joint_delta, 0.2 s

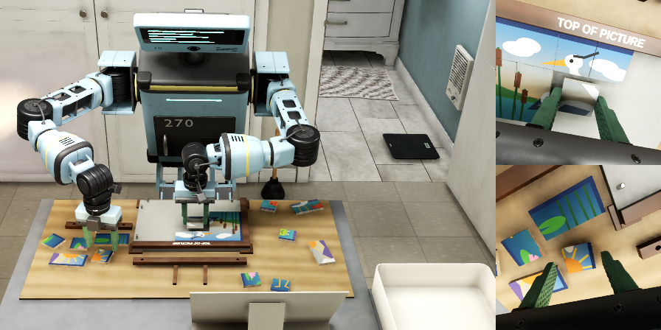R joints 120 39 -103 86 -85 80 -121, 570 -243 53, 0 0 -100, 23 97 1, 63. L joints 111 15 -90 98 85 -89 -97, 456 8 50, 1 0 -100, -1 -100 0, 47. Torso joints 418. Base. Camera 1920 44 1173, -84 6 -54, 5 100 4

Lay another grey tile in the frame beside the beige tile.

R481498496497487483501500 L490501494494489508495496 B500500500
